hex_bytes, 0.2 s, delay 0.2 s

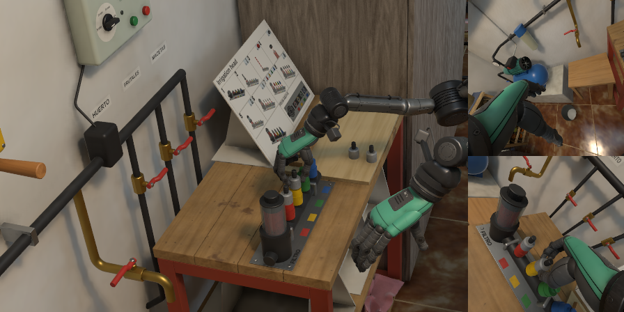R 31 1094 1573, -2 100 0, -100 -2 -7, 20, tips 15 30 124, 23 65 125, 6 64 125, -10 43 56, -22 42 51. L 177 895 1040, 0 100 0, 99 0 15, 96, tips 15 12 123, 21 -106 124, 4 -106 125, -13 -107 122, -28 -104 102. Base. Camera 1970, -6 54 84, 99 11 0

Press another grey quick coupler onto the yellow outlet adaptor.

7FE7F685B800800800F3B7FF8287E88037F27F87F67E97F1800800800800800800800800800800800800000800800800800800800800800800800800800800800800800800800
